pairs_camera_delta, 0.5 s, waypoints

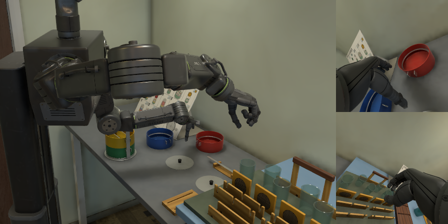R 208 29 990, 19 89 41, 96 -26 13, 19, tips 13 24 105, 20 55 106, 6 55 106, -8 33 56, -18 33 50. L 98 96 1670, 4 83 56, -33 54 -78, 81, tips 13 10 103, 17 -88 105, 4 -89 105, -11 -89 102, -24 -88 86. Base. Camera 820, 2 -93 -38

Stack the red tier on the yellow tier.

R: position x=+0 y=+0 z=+0 grip=-1 thumb thumb_x=+0 thumb_y=+0 thumb_z=+0 index index_x=+0 index_y=+0 index_z=+0 ring ring_x=+0 ring_y=+0 ring_z=+0 little little_x=+0 little_y=+0 little_z=+0 | L: position x=+102 y=+3 z=-12 rotation rx=+1.9 ry=-14.1 rz=-6.9 grip=-33 thumb thumb_x=-1 thumb_y=-21 thumb_z=+1 index index_x=+0 index_y=+18 index_z=+1 middle middle_x=+0 middle_y=+24 middle_z=+0 ring ring_x=+0 ring_y=+23 ring_z=+0 little little_x=+1 little_y=+16 little_z=+5 | base forward=+0 left=+0 turn_left=+0.0
